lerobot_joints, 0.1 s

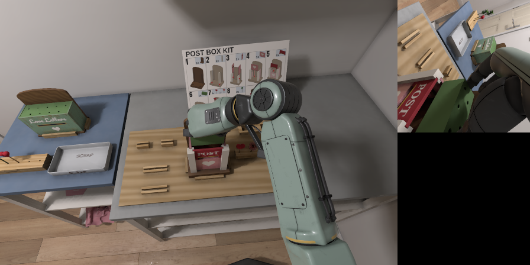R joints 7 7 108 34 -83 -89, 612 50 1029, 48 -11 -87, 22 98 0, 68, tips 20 -6 149, 20 109 150, 8 54 76, -13 51 68. Torso joints 815. Base. Camera 283 143 1506, 56 -12 -82, -28 -96 -5
{"j1.pos": 6.6, "j2.pos": 7.1, "j3.pos": 107.6, "j4.pos": 34.0, "j5.pos": -82.7, "j6.pos": -88.6, "grip.pos": 59, "thumb_x.pos": 19.7, "thumb_y.pos": -5.6, "thumb_z.pos": 149.4, "index_x.pos": 19.8, "index_y.pos": 109.2, "index_z.pos": 150.4, "middle_x.pos": 8.3, "middle_y.pos": 54.3, "middle_z.pos": 75.9, "ring_x.pos": -13.4, "ring_y.pos": 51.3, "ring_z.pos": 67.6, "t1.pos": 814.7, "forward.pos": 0.0, "left.pos": 0.0, "turn_left.pos": 0.0}

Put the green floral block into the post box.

{"j1.pos": 7.0, "j2.pos": 7.0, "j3.pos": 107.4, "j4.pos": 34.7, "j5.pos": -82.6, "j6.pos": -89.1, "grip.pos": 46, "thumb_x.pos": 19.7, "thumb_y.pos": 6.2, "thumb_z.pos": 151.1, "index_x.pos": 20.4, "index_y.pos": 97.3, "index_z.pos": 151.0, "middle_x.pos": 8.3, "middle_y.pos": 54.3, "middle_z.pos": 75.9, "ring_x.pos": -13.4, "ring_y.pos": 50.9, "ring_z.pos": 67.8, "t1.pos": 814.7, "forward.pos": 0.0, "left.pos": 0.0, "turn_left.pos": 0.0}
